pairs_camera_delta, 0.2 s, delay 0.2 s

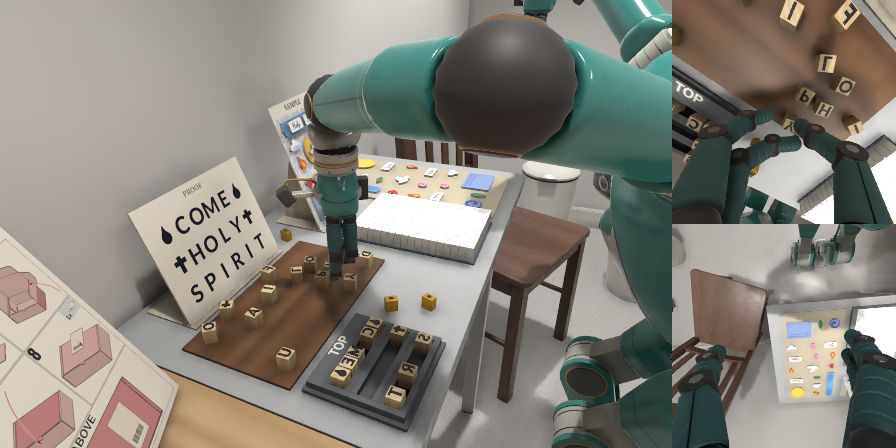R 391 -326 954, 4 88 47, -47 44 -77, 126, tips 0 -75 146, 12 74 147, -12 74 147. L 7 57 705, 4 89 45, -12 -45 89, 7, tips 0 19 146, 12 -20 146, -12 11 130. Base. Camera 1223, -4 -88 -47

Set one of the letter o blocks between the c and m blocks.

R: position x=+0 y=+0 z=+0 rotation rx=-0.1 ry=+0.0 rz=+0.0 | L: position x=-41 y=-22 z=+58 rotation rx=+0.9 ry=-4.1 rz=-2.4 grip=-1 thumb thumb_x=+0 thumb_y=-1 thumb_z=+1 index index_x=+0 index_y=+0 index_z=+0 middle middle_x=+0 middle_y=+0 middle_z=+0 | base forward=+0 left=+0 turn_left=+0.0
